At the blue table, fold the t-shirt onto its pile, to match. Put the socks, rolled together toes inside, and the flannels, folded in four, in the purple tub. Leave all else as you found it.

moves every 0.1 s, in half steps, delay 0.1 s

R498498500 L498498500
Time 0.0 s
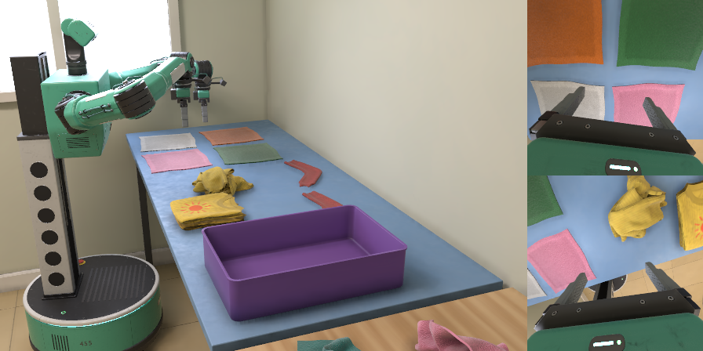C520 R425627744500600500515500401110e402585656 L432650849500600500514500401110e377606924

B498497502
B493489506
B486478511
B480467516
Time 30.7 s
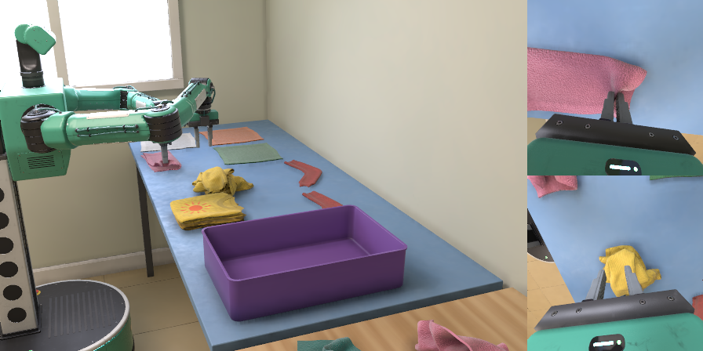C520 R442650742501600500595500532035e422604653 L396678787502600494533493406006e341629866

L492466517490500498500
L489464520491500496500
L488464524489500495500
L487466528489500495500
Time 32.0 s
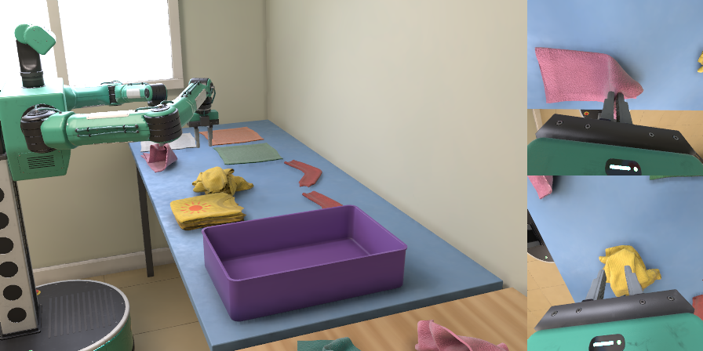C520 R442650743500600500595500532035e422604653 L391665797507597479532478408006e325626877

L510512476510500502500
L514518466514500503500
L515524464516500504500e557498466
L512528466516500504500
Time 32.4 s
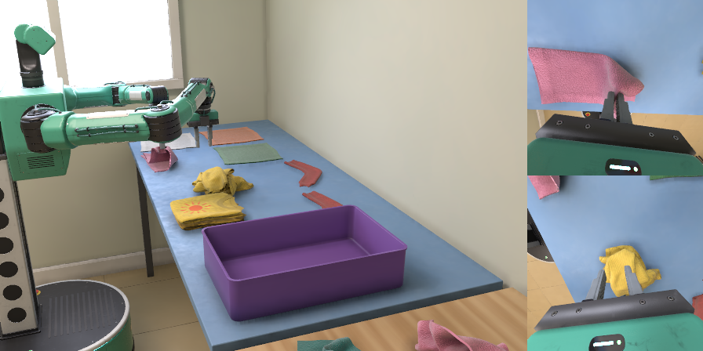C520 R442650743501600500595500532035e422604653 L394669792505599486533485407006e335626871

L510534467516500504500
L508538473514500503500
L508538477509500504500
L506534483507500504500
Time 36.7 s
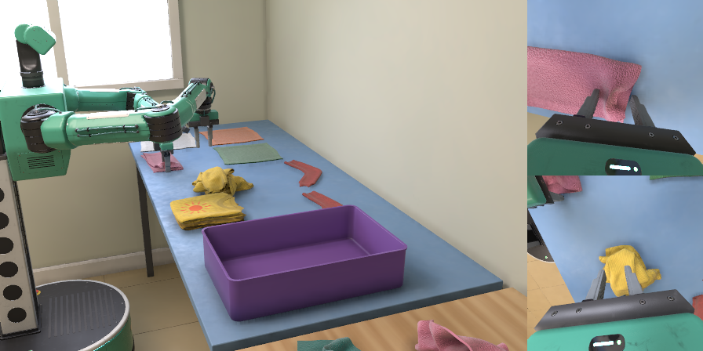C520 R442650742501600500595499532035e422604653 L398684781496599512533512406058e353629856

hold
hold
hold
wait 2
L495506503502500500490
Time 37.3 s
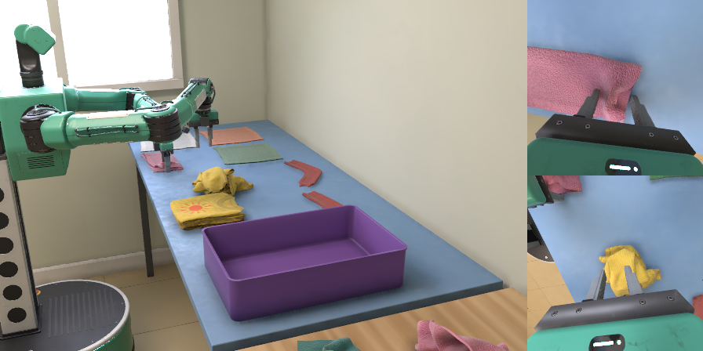C520 R442650742501600500595499532035e422604653 L398684781496599511532511406058e353629856

L495506505504500501490
L494504509504500501490
L493504513
L495504513503500503490
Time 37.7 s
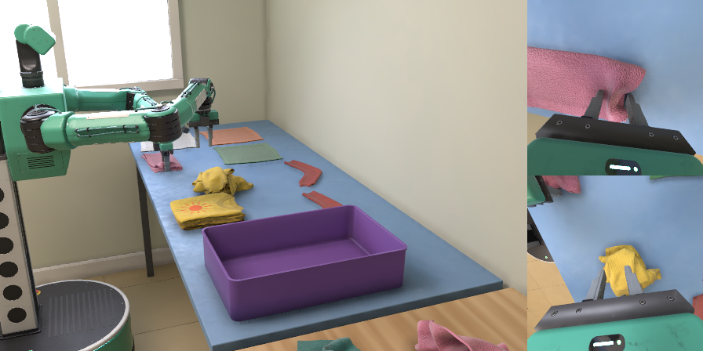C520 R442650742500600500595500532035e422604653 L397685782496599512532512406042e353629857

L495504511503500503490
L496504509502500500495
L493504511502500500500
L494504509502500500500
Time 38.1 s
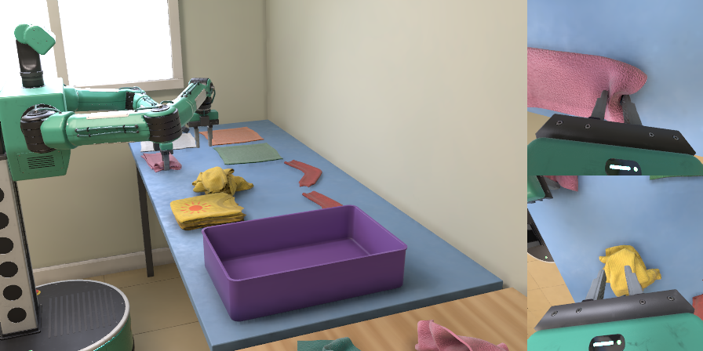C520 R442650742501600500595499532035e422604653 L397685784495599514532514406027e352628857

hold
hold
L497504503500500500492
L496504507
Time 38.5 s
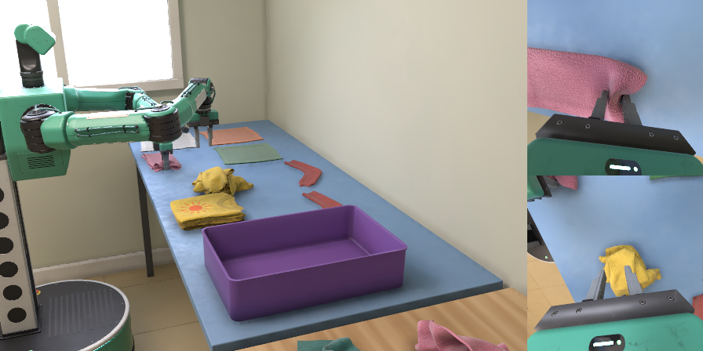C520 R442650742501600500595499532035e422604653 L397685785495599514532515406021e352628857

L496504509502500500490
L494504509502498500490
L494504509502498500492
L496504509
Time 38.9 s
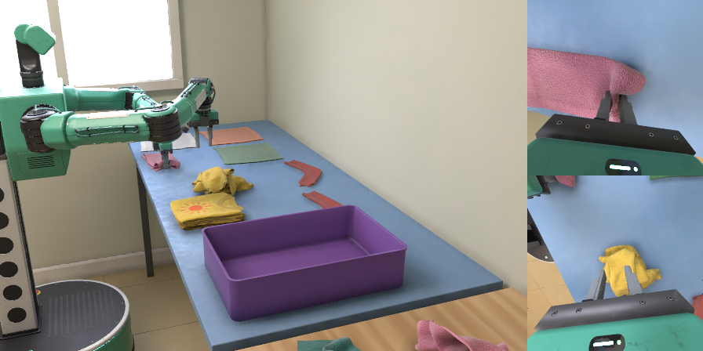C520 R442650742501600500595499532035e422604653 L396684786495599515532516407011e351628858

L496506507501500502494
L496506507501500502494
L497506503502500500500
hold
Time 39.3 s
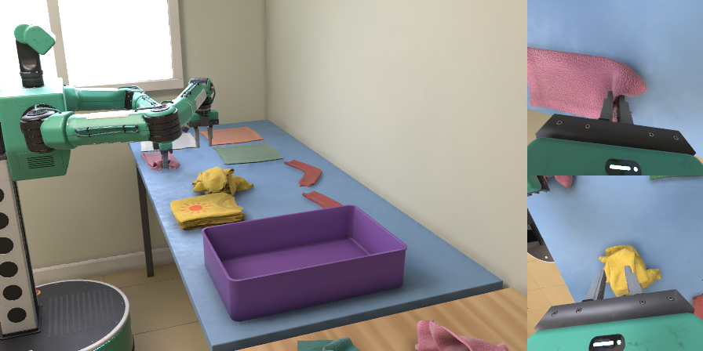C520 R442650742501600500595499532035e422604653 L396684787494599516532517407008e351628858

hold
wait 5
L497490505496500499500
L496482509492500498500
L493474513491498496500
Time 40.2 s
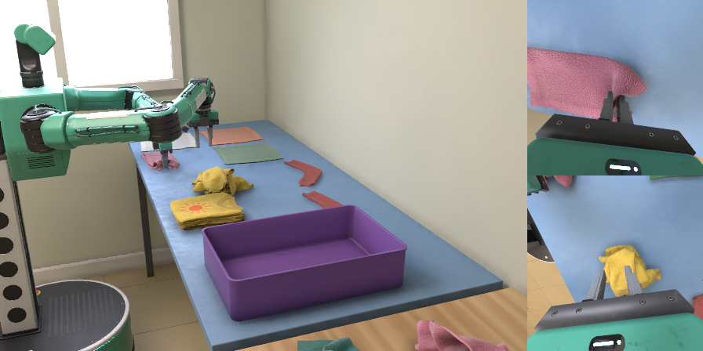C520 R442650742500600500595500532035e422604653 L396683788495599514532515406008e349627860

L491468512489498495500
L492462517485500494500
L490462518485500494500
L488462524483500494500
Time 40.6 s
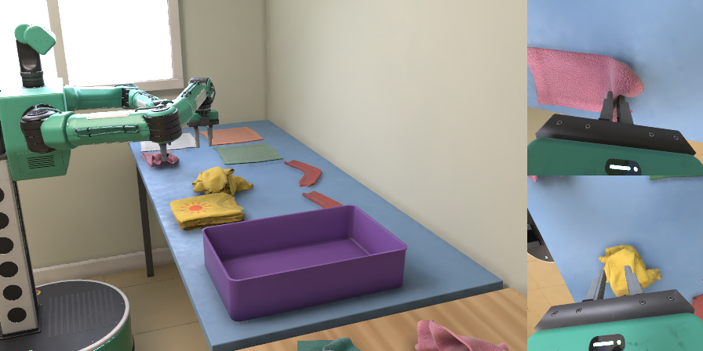C520 R442650742501600500595499532035e422604653 L394676791498600504532505406008e342625867

L487462528481500493500
L484466533481500493500
L481470535481500493500
L480476539481500493500
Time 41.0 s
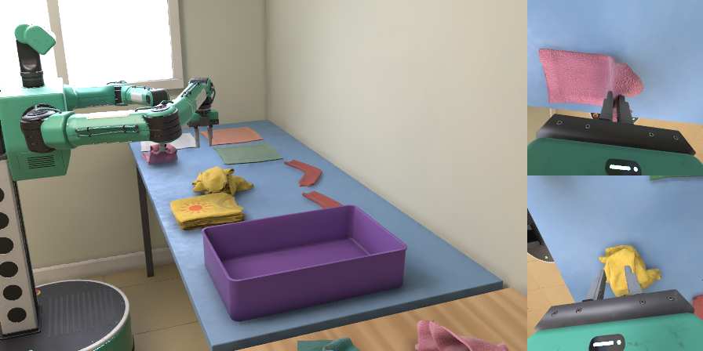C520 R442650743500600500595500532035e422604653 L391669797503600491532490406008e328624875

L482484541479500493500
L482492541479500493500
L480500540479498493500
L480506539479498493500
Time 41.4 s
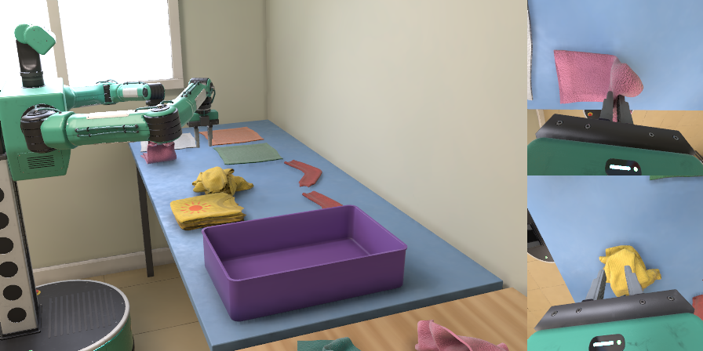C520 R442650743501600500595500532035e422604653 L388666807509597476531474409008e311626882

L483512537479500493500
L484516533481500493500
L487520530481500493500e440502510
L488524524483500494500e451498507
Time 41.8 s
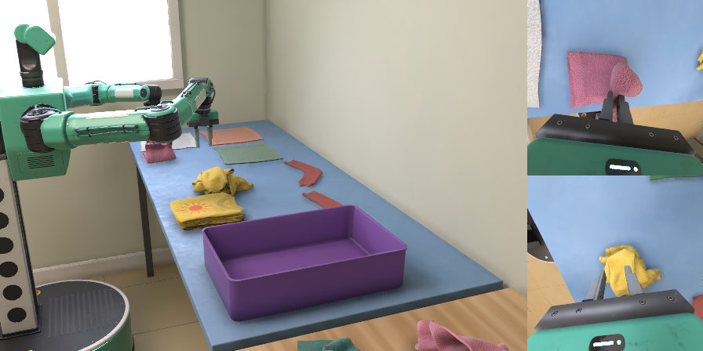C520 R442650743501600500595500532035e422604653 L384669815513591462530459414008e296627885

L490526518483500494500e458502504
L490524514485500494500e465508502
L493524513487500495500
L496520509489500495500
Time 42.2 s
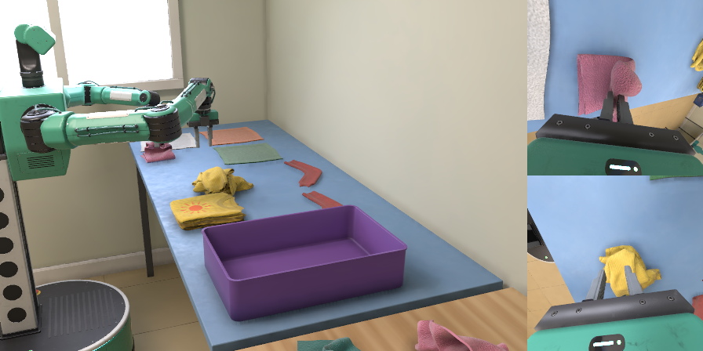C520 R442650743501600500595500532035e422604653 L382675819517586451528448419008e287627886

L497516505491500496500
L498510501494498499500
L498502500
hold
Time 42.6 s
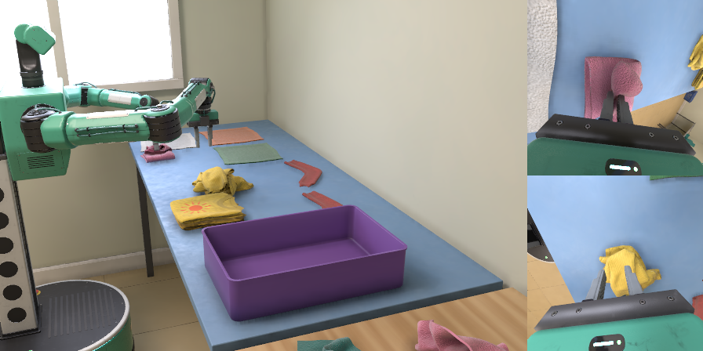C520 R442650743501600500595500532035e422604653 L382678821519582446528443423008e285628886

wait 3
L499498496
L499498494498502500500
hold
hold
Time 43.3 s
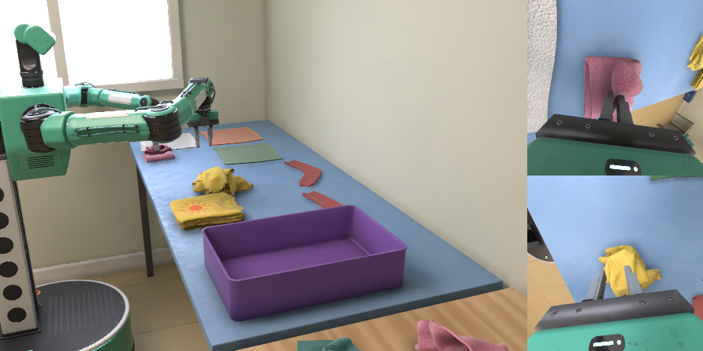C520 R442650743501600500595500532035e422604653 L382678820519582446527443423008e285628886

hold
L498498500500500500506
L498498500500500500516
L500496500
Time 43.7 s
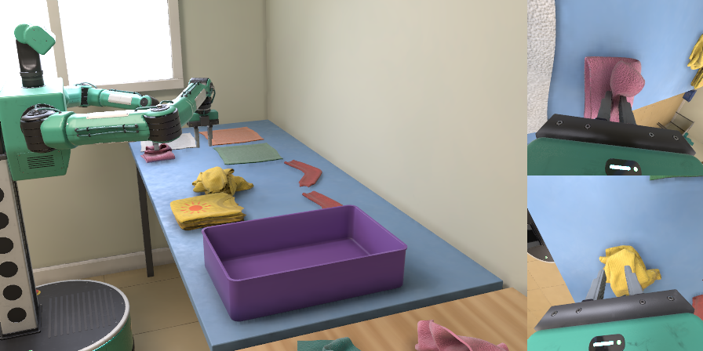C520 R442650743501600500595500532035e422604653 L382678820518582446527443423024e285628886

L500496502502500499500
L497498503
L495498503502500500500
L497498505505500503500
